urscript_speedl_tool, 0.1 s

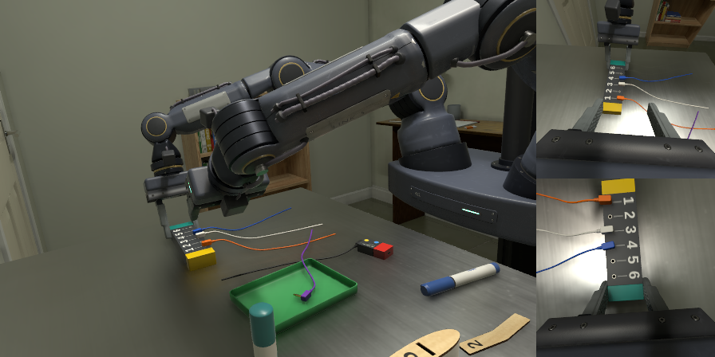R -214 312 780, 16 93 -33, -90 0 -43, 50. L -105 212 616, -33 62 71, 91 0 42, 70. Camera 329, -2 27 96, 100 9 0

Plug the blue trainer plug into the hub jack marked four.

speedl(in_tool([0.000, -0.001, 0.000, -0.10, 0.00, 0.24]), a=5) # right
rq_move(163) # right
speedl(in_tool([0.000, 0.000, 0.000, 0.00, 0.00, 0.00]), a=5) # left
rq_move(93) # left
